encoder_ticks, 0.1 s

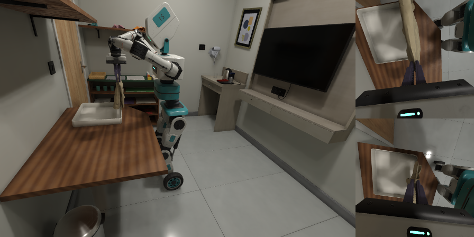R joints 139 23 -124 98 -47 77 -34, 429 -109 327, 1 0 -100, -100 0 -1, 7. L joints 118 28 -96 96 116 -95 -22, 429 102 328, -1 1 -100, -100 0 1, 6. Torso joints 378. Base. Camera 394 1371 611, -30 -86 -42, -95 30 7
3631,2307,640,3161,1514,2930,1666,7,3390,2368,954,3140,3362,965,1792,6,378,0,0,2048

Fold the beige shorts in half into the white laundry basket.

3631,2308,640,3161,1514,2931,1665,5,3391,2368,954,3140,3363,965,1794,4,378,0,0,2048
